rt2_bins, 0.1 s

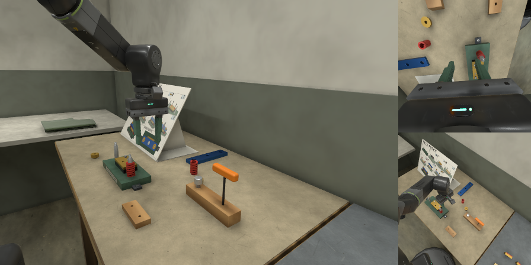R 450 318 135, 0 0 -100, -98 -20 0, 50. Base. Camera 330 -331 342, 38 88 -28, 92 -39 2

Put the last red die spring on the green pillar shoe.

0 147 126 126 129 128 126 139 128 128 128
